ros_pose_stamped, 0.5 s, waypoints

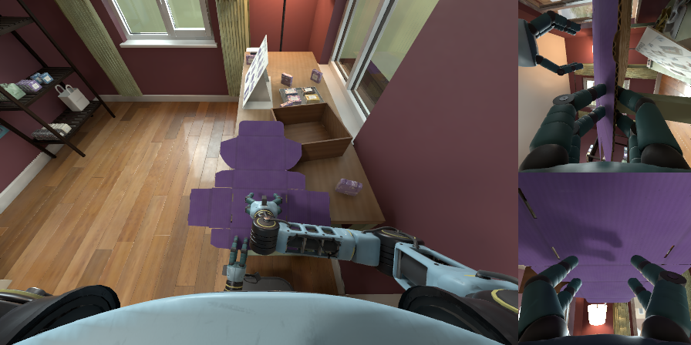R 406 -15 906, 74 -1 -67, 3 100 1, 70, tips 19 -43 131, 19 43 131, -19 43 131, -19 -43 131. L 295 69 794, 96 -12 26, 26 0 -96, 0, tips 19 8 131, 19 -4 128, -19 -4 129, -19 8 131. Base. Head 0 54. Camera 124 0 1477, 58 0 -81, 0 -100 0
right_pose: {position: {x: 0.4059, y: -0.0155, z: 0.9062}, orientation: {x: 0.013, y: 0.914, z: -0.002, w: 0.406}}
right_gripper: {position: 0.0701}
right_thumb: {thumb_x: 0.0186, thumb_y: -0.0431, thumb_z: 0.1308}
right_index: {index_x: 0.0186, index_y: 0.0432, index_z: 0.1312}
right_middle: {middle_x: -0.0186, middle_y: 0.0429, middle_z: 0.1306}
right_ring: {ring_x: -0.0186, ring_y: -0.0430, ring_z: 0.1310}
left_pose: {position: {x: 0.2954, y: 0.0686, z: 0.7940}, orientation: {x: -0.393, y: 0.463, z: -0.588, w: 0.534}}
left_gripper: {position: 0.0000}
left_thumb: {thumb_x: 0.0186, thumb_y: 0.0084, thumb_z: 0.1311}
left_index: {index_x: 0.0186, index_y: -0.0037, index_z: 0.1284}
left_middle: {middle_x: -0.0186, middle_y: -0.0043, middle_z: 0.1293}
left_ring: {ring_x: -0.0186, ring_y: 0.0079, ring_z: 0.1312}
base: {forward: 0.0000, left: 0.0000, turn_left: 0.000}
head: {pan: 0.001, tilt: 0.951}

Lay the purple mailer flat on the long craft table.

right_pose: {position: {x: 0.3959, y: -0.0124, z: 0.8605}, orientation: {x: 0.004, y: 0.913, z: -0.003, w: 0.408}}
right_gripper: {position: 0.0704}
right_thumb: {thumb_x: 0.0186, thumb_y: -0.0433, thumb_z: 0.1308}
right_index: {index_x: 0.0186, index_y: 0.0435, index_z: 0.1311}
right_middle: {middle_x: -0.0186, middle_y: 0.0432, middle_z: 0.1306}
right_ring: {ring_x: -0.0186, ring_y: -0.0431, ring_z: 0.1309}
left_pose: {position: {x: 0.2945, y: 0.0684, z: 0.8033}, orientation: {x: -0.423, y: 0.490, z: -0.567, w: 0.510}}
left_thumb: {thumb_x: 0.0186, thumb_y: -0.0135, thumb_z: 0.1192}
left_index: {index_x: 0.0186, index_y: 0.0293, index_z: 0.1004}
left_middle: {middle_x: -0.0186, middle_y: 0.0288, middle_z: 0.1013}
left_ring: {ring_x: -0.0186, ring_y: -0.0250, ring_z: 0.1092}
base: {forward: 0.0001, left: 0.0001, turn_left: 0.000}
